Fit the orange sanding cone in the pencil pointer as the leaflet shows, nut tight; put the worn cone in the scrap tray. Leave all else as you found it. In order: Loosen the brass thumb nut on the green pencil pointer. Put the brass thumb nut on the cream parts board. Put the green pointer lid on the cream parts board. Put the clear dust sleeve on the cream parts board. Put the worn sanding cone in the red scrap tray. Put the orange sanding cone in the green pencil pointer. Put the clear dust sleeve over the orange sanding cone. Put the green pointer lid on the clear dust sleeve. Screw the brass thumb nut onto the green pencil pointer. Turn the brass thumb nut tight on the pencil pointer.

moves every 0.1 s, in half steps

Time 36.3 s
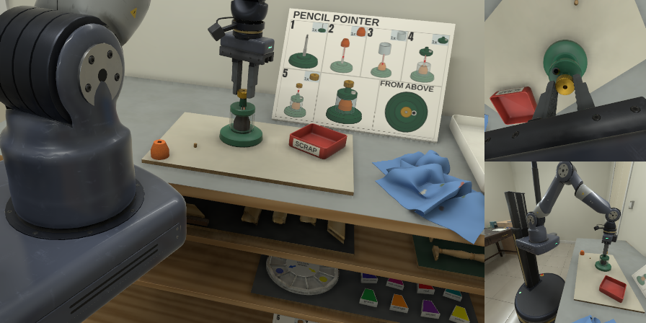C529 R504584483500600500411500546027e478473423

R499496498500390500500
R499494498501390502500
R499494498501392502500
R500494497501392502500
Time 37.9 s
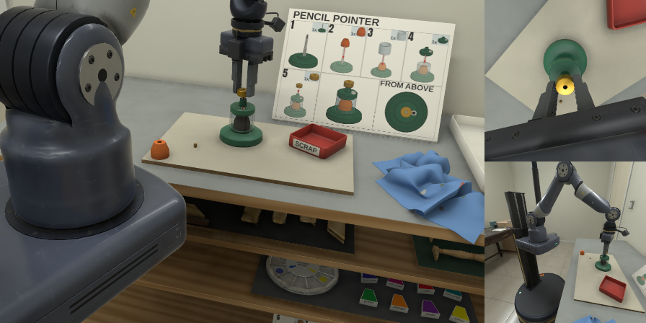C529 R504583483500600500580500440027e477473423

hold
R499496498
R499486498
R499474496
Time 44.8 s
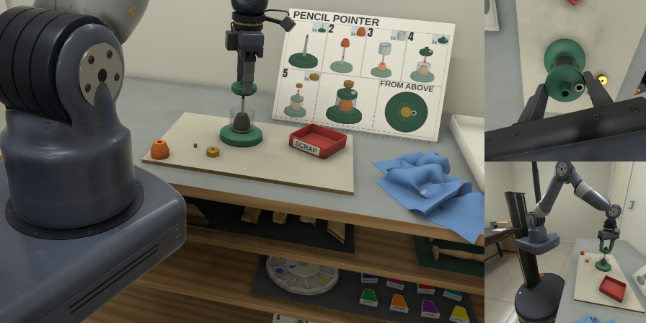C529 R505578483500600500520500402057e477472422

R517450468
R531470443
R540488422
R542502421
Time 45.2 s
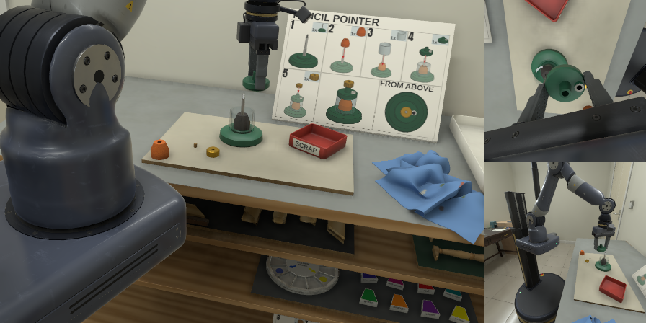C529 R511573469500600500520500402057e478465413

R537510429
R528526446
R518544463
R509568479
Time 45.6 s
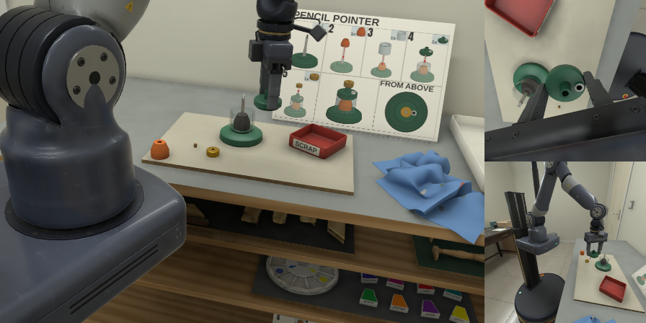C529 R517579460500600500520500402057e482464409

R505582489
R499590496
R499592498
R499572498
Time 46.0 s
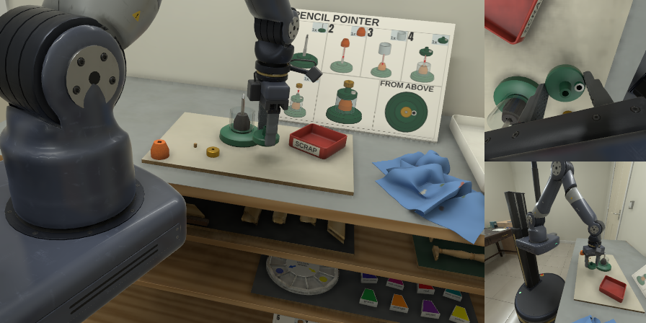C529 R517601459500600499520499402057e489474418

R499546498
R499520498
R499506498
hold
hold
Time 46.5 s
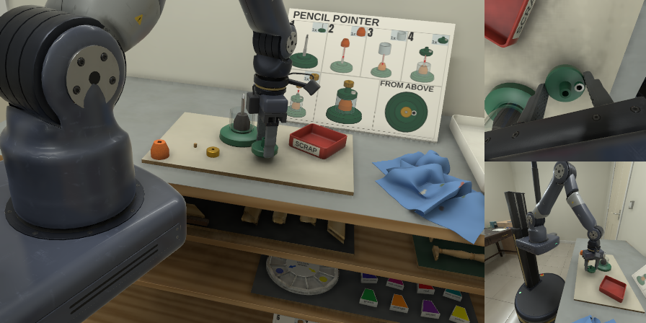C529 R517605459500600500520500402057e490478421

R500508497
R500518497
R500514500
R500506500502500499516
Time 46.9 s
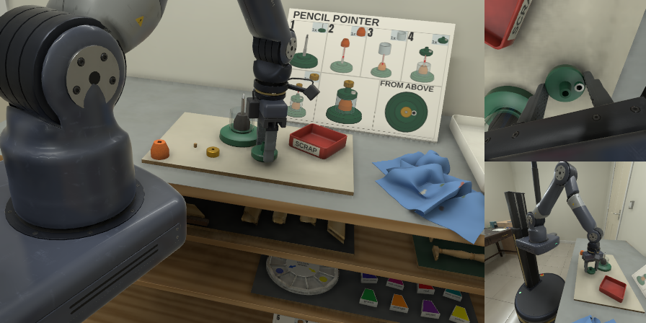C529 R517608459500600499520500402057e491480422

hold
hold
hold
R499494498
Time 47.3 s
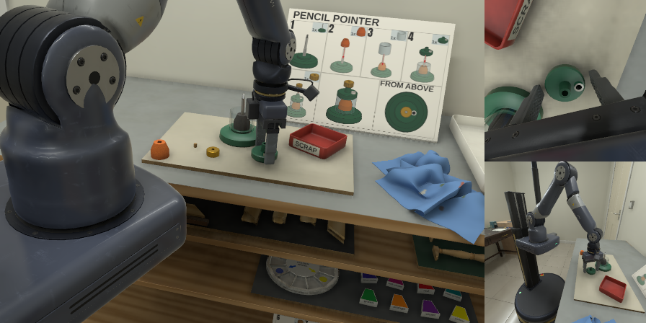C529 R517608459500600500520500402073e491480422

R499474498
R500448497
R502426499
R500414500
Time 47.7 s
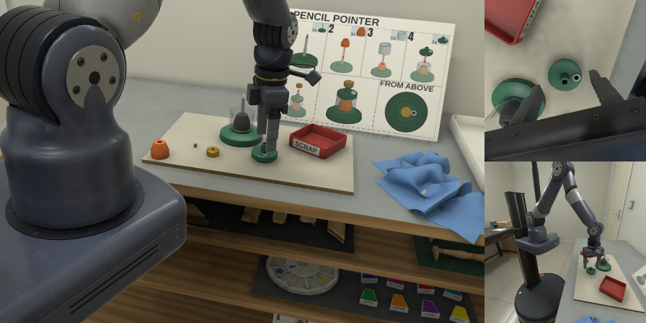C529 R517598459500600500520500402073e488473417

R496420505
R494432512
R488448524
R482462533
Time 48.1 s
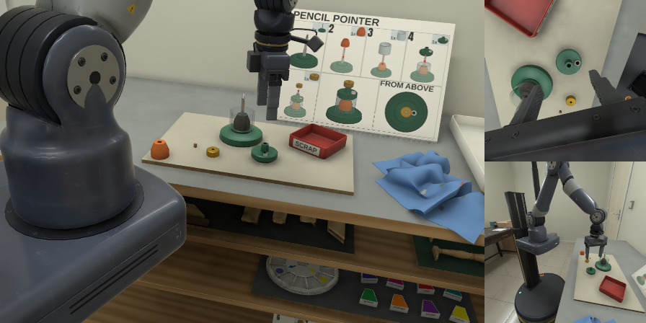C529 R516585461501600500520500402073e483466412

R474474546
R469486557
R463494566
R462498567
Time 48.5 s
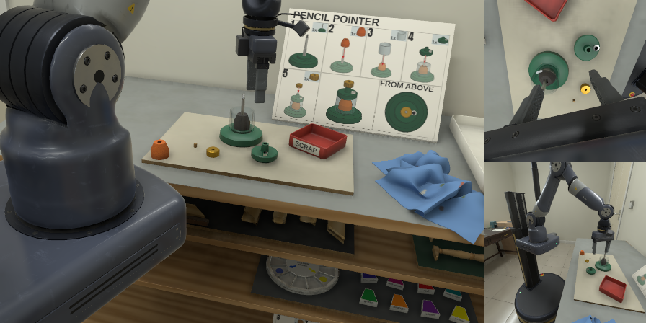C529 R510580472500600500520500402073e479468417

R470500554
R480500537
R488498518
hold
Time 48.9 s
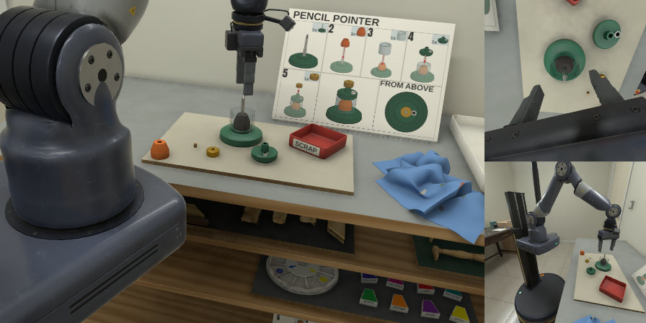C529 R504580483500600500520500402073e477472422

hold
hold
R500522497
R500548497
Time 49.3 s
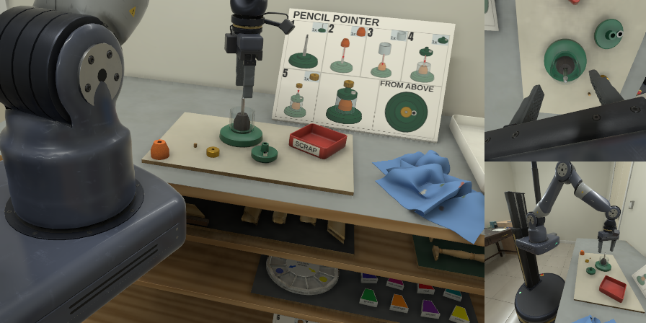C529 R504583483500600500520500402073e477472422

R500564497
R500566497
R499556496
R500540497
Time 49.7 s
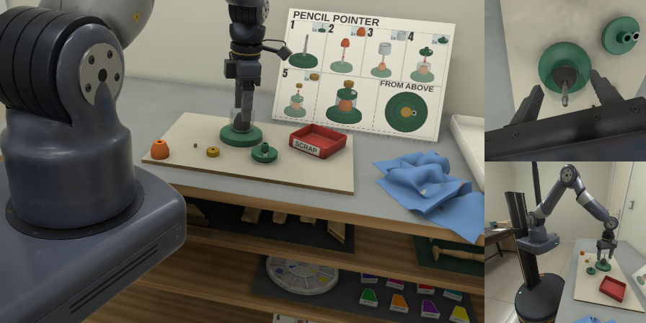C529 R504596483500600500520500402073e480479428

R500522497
R500508497
hold
hold
R499498498500500500480
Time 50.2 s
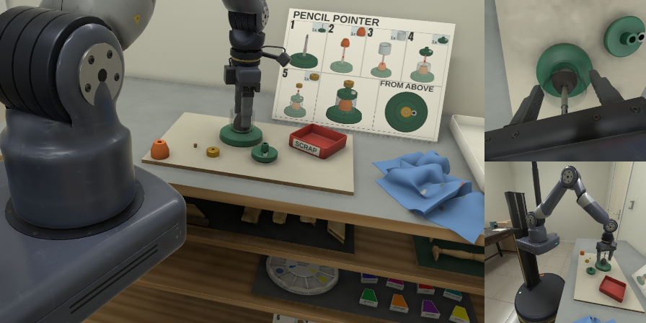C529 R504599483500600500520500402073e480481429

hold
hold
hold
hold
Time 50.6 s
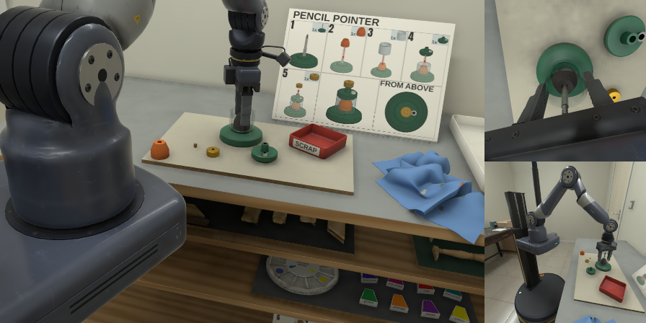C529 R504598483500600500520500402057e480481429

hold
R502494499500500500495
R502474499
R500450497
R499432498
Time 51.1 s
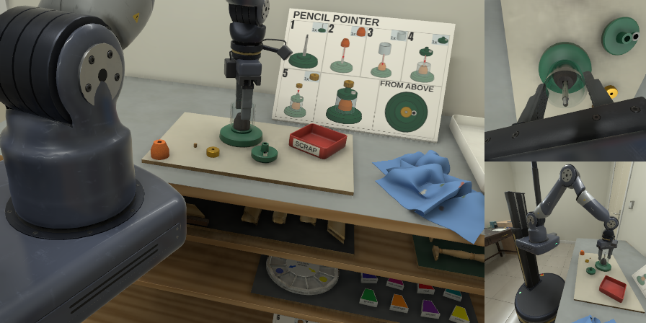C529 R504593483500600500520500402057e479478427

R499426498
R500420500
R497416500
R480430500
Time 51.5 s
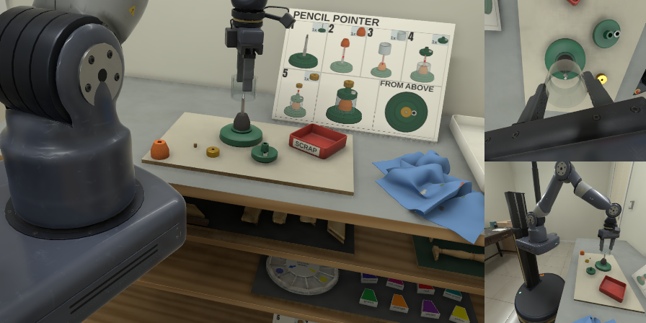C529 R504578483500600500520500402057e476470420

R461444501
R436470504
R419488507
R416502506
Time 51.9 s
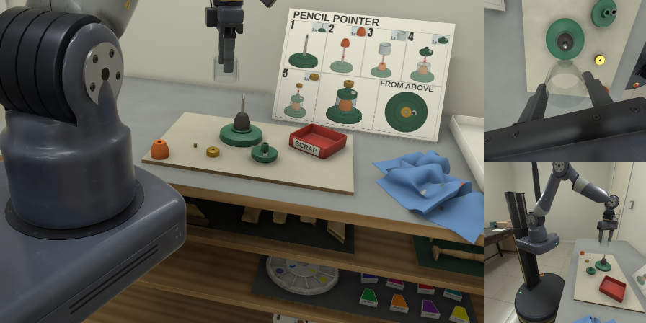C529 R491569484501600500520500402057e469466417

R425510505
R441526500
R460544499
R480564500
